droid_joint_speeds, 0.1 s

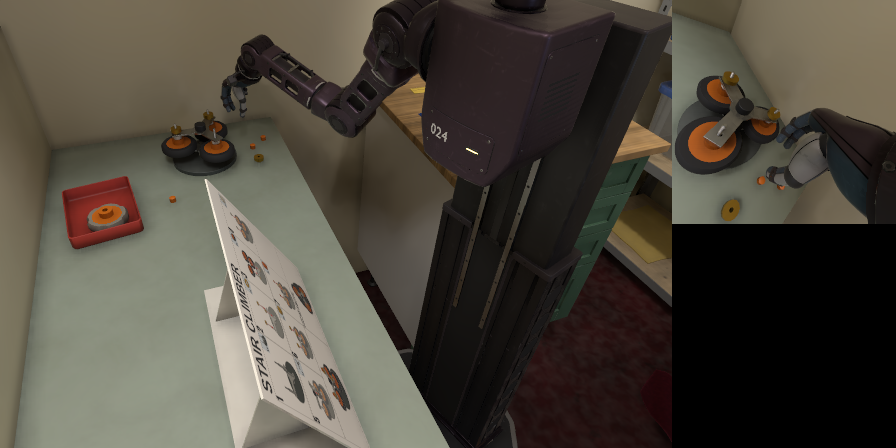R joints -13 34 77 81 15 -73 11, 123 -696 137, 0 0 -100, 15 -99 0, 33, tips 12 17 104, 20 62 105, 5 62 105, -8 34 55, -18 33 50. Torso joints 797. Base. Camera 629 371 746, -47 -60 -65, -80 61 2

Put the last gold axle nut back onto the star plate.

[-0.21, -0.53, 0.01, 0.06, 0.35, 0.52, -0.49, 0.59, 0.000, 0.000, 0.000, 0.000, 0.000, 0.000, 0.000, 0.000, 0.000, 0.000, 0.000, 0.000, 0.000, 0.000, 0.000, 0.000, 0.000, 0.000, 0.00]
